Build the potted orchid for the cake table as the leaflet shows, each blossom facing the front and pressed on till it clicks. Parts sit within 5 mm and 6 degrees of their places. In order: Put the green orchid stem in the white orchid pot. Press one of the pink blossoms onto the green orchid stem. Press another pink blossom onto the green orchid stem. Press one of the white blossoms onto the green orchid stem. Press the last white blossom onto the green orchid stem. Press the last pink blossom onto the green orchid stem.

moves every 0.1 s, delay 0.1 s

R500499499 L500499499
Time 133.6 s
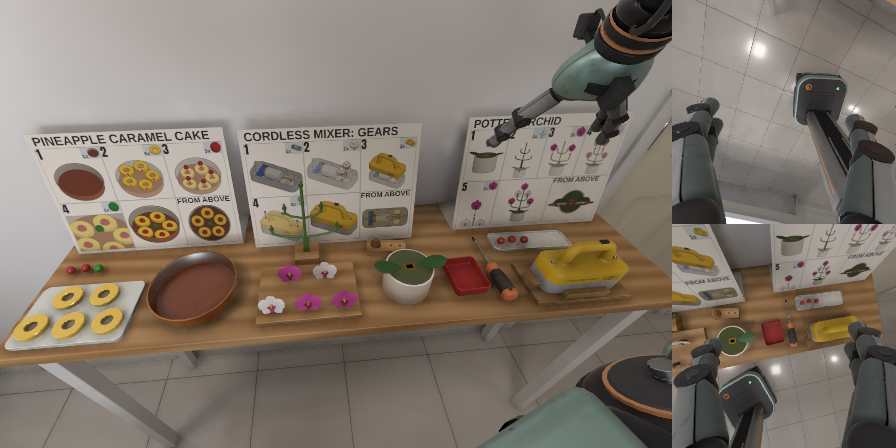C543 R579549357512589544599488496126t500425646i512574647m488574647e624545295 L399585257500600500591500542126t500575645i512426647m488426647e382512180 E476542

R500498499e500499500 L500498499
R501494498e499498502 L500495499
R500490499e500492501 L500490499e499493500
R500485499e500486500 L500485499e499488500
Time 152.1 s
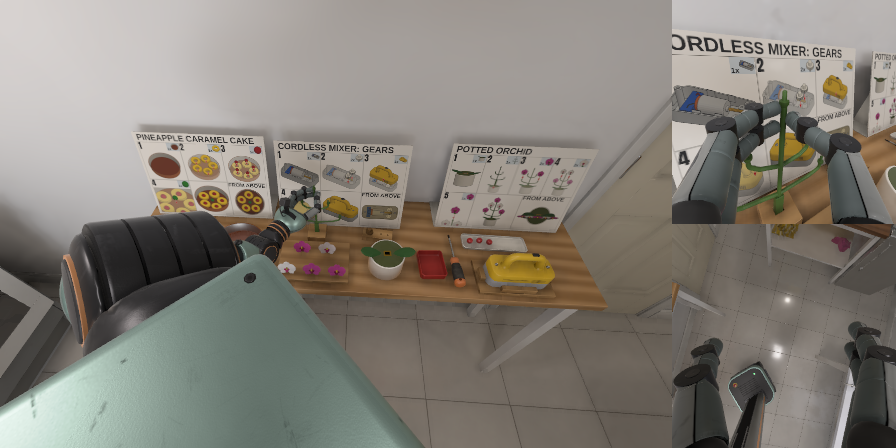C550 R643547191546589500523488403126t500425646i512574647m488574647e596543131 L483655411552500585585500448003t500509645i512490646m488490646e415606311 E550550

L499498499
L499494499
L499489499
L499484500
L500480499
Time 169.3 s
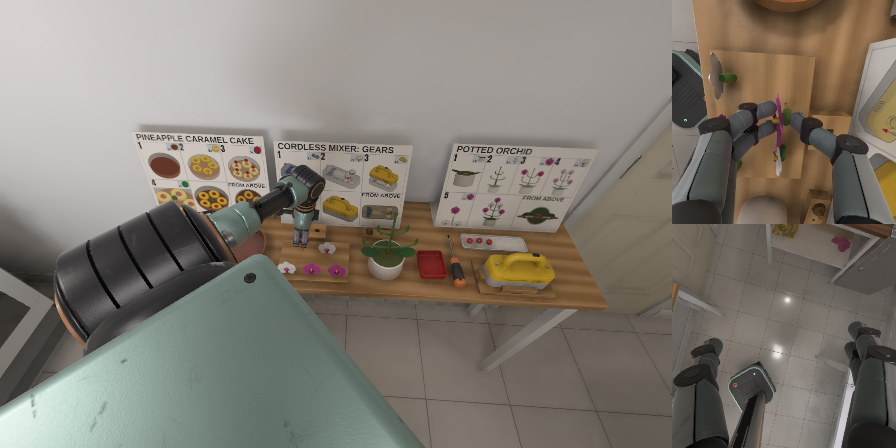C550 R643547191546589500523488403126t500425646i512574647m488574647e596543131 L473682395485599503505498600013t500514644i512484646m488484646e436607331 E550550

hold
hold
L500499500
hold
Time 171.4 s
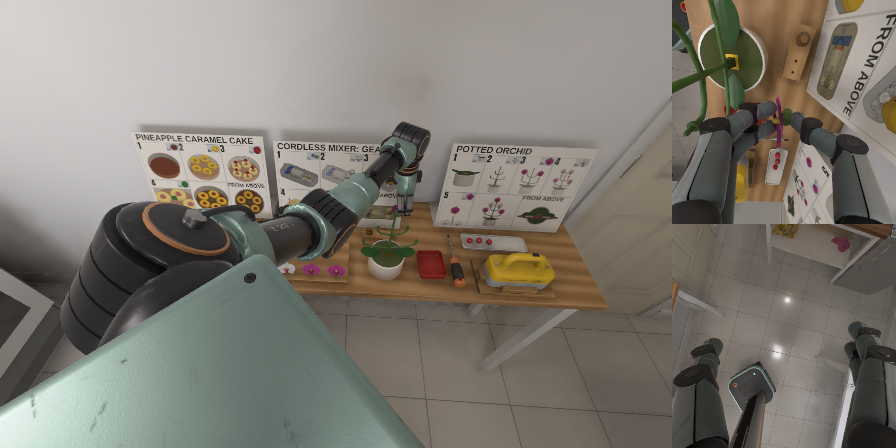C550 R642547191546589500523488403126t500425646i512574647m488574647e596543130 L550659403506600504498496600013t500514644i512484646m488484646e497599337 E550550

L517500455492504513500
L507505455490502513500
L501504472493501508500
L498501490
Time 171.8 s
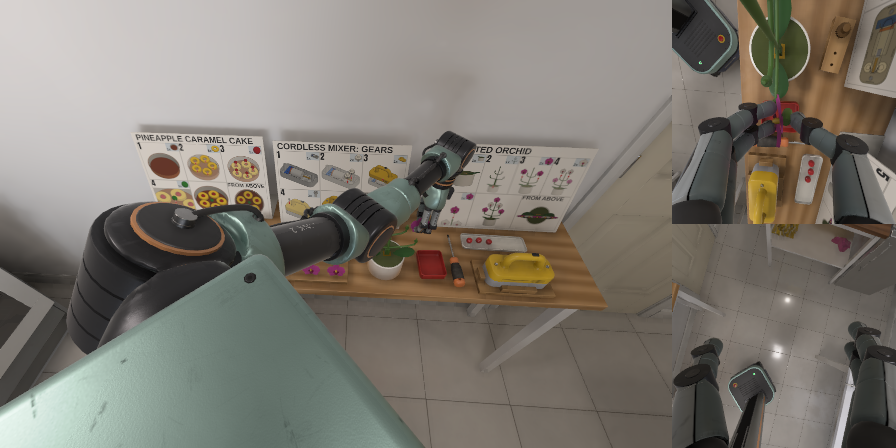C550 R642547191546589500523488403126t500425646i512574647m488574647e595543131 L558659383485599492504509600013t500514644i512484646m488484646e511594331 E550550

hold
L497499501500500500500
hold
hold
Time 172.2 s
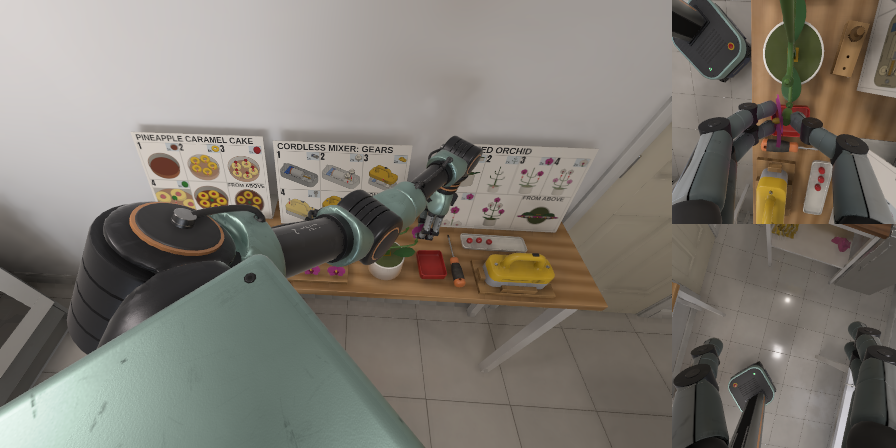C550 R642547191546589500523488403126t500425646i512574647m488574647e595543131 L558660382484598491504509599013t500514644i512484646m488484646e511595331 E550550

L497500500
L496502500500499500500
L496504500
L496505500
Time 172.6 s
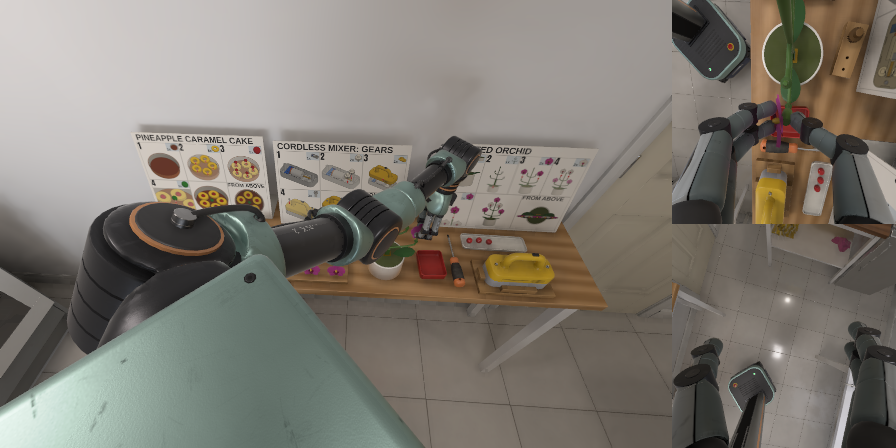C550 R642547191546589500523488403126t500425646i512574647m488574647e595543131 L558660382484598491503509600013t500514644i512484646m488484646e511595331 E550550

L497506500t500471483i500526487m500527486
L498507500
L499506500
L499506499
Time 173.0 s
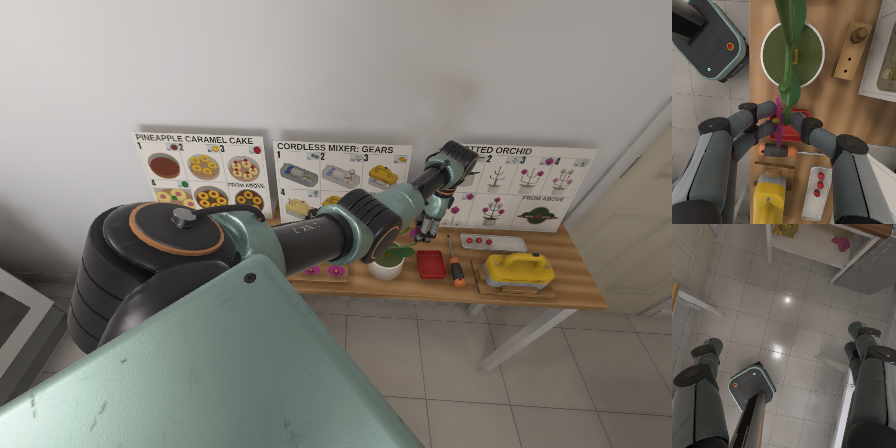C550 R642547191546589500523488403126t500425646i512574647m488574647e595543131 L557663383484598491503510599013t500514644i512484646m488485646e511594331 E550550

L498506499
L498506499
L498503500
hold
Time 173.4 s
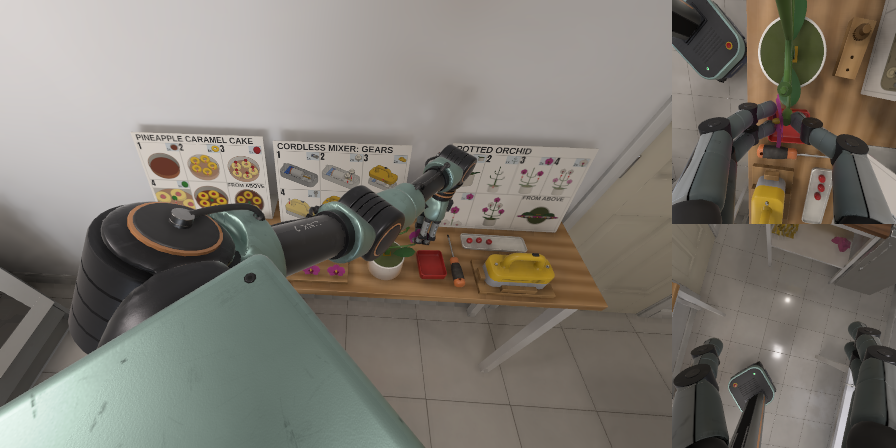C550 R642547191546589500523488403126t500425646i512574647m488574647e595543131 L558666383484598491503509600013t500514644i512485646m488485646e512592332 E550550

L496499500
L496497500
L497496500
L498495499
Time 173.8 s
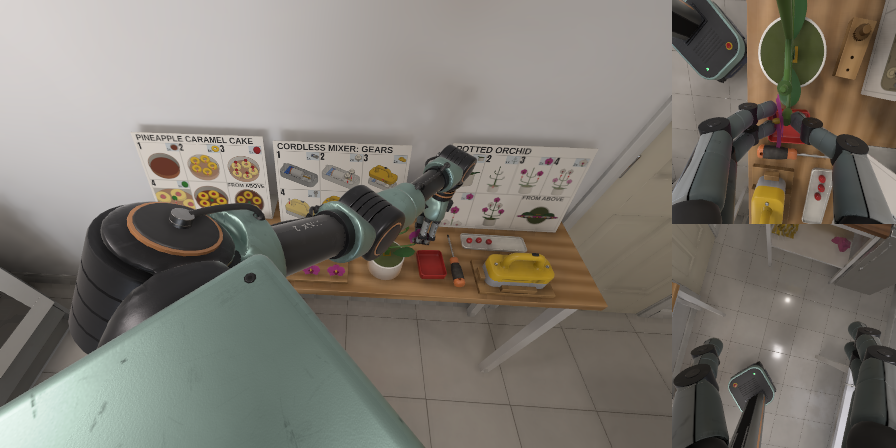C550 R642547191546589500523488403126t500425646i512574647m488574647e595543131 L557665383484598491503509600013t500514644i512485646m488485646e512593332 E550550

hold
hold
hold
hold
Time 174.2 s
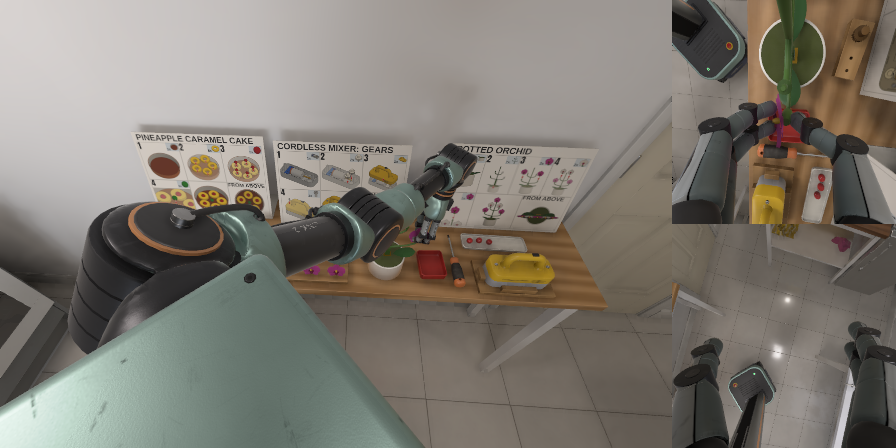C550 R642547191546589500523488403126t500425646i512574647m488574647e595543131 L557665383484598491503509600013t500514644i512485646m488485646e511594331 E550550

L498498500
hold
L498500500t500484493i500514494m500514494
L498502499500500501500t500499500i500501500m500501500
L499503499t500501500i500499500m500499500
L499501499t500502500i500497500m500498500
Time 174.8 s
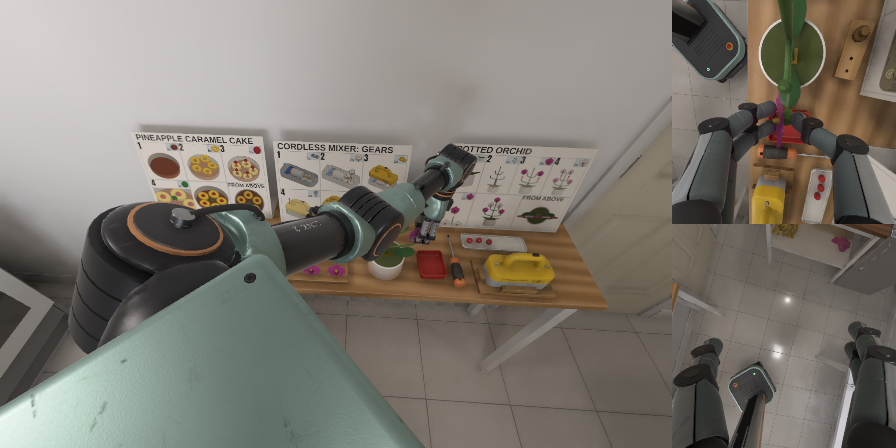C550 R642547191546589500523488403126t500425646i512574647m488574647e595543131 L558665383483598491503510600015t500516645i512484646m488483646e513592332 E550550

Lt500503500i500497500m500497500
Lt500509500i500492500m500492500
Lt500518500i500484500m500483500
Lt500517500i500484500m500484500
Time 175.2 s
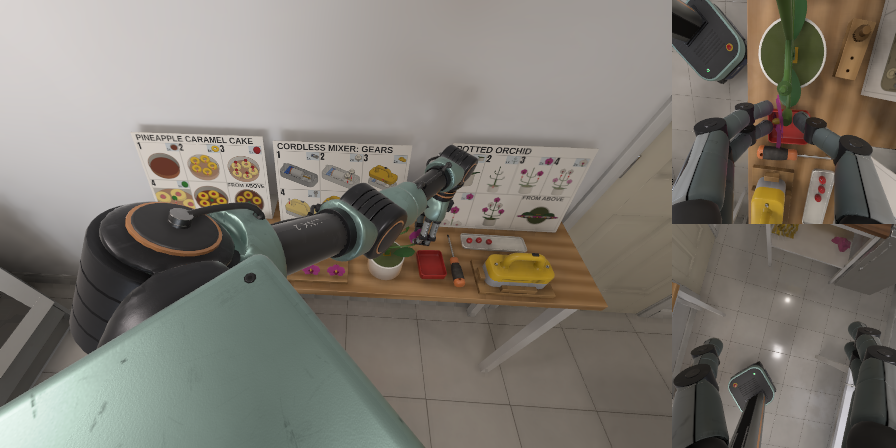C550 R642547191546589500523488403126t500425646i512574647m488574647e595543131 L558666383483598491503510599027t500522645i512478646m488478647e512592332 E550550

Li500489500
L497499500
Lt500502500
hold
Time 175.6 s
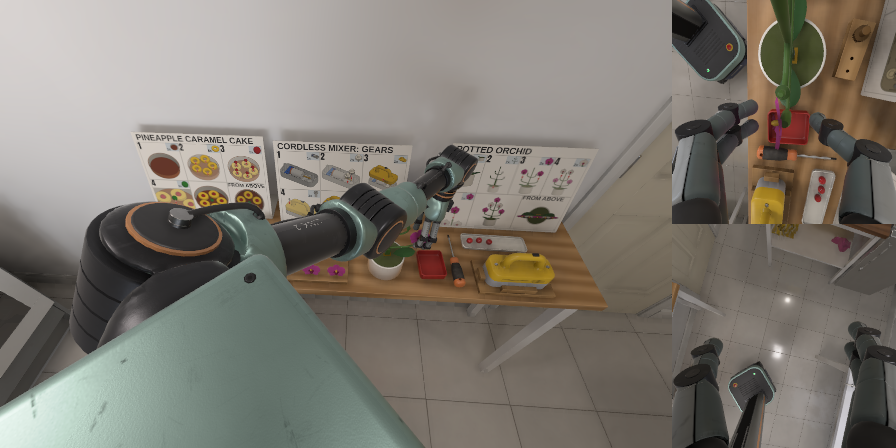C550 R642547191546589500523488403126t500425646i512574647m488574647e595543131 L557666383483598491503510600055t500536645i512465646m488464647e512592332 E550550

hold
L498488501499499499500
L497476504497498497500
L495467510496496494500
